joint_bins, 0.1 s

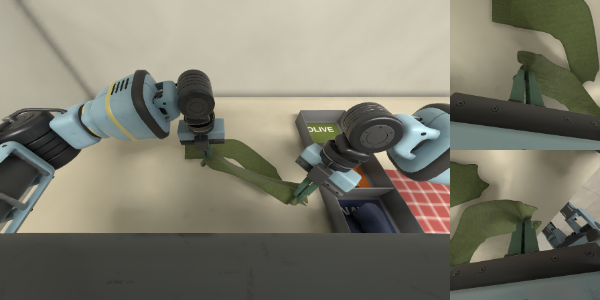R joints 95 61 -79 132 99 -82 122, 323 -193 944, -21 27 -94, -80 -59 1, 2. L joints 97 22 -77 105 76 -99 82, 450 57 944, 4 -1 -100, 4 -100 1, 5. Torso joints 444. Base. Head 0 54. Camera 165 0 1347, 59 0 -81, 0 -100 0

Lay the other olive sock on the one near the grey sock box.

130 121 128 116 130 125 122 0 129 129 129 121 127 129 122 15 128 128 128 128 128 128
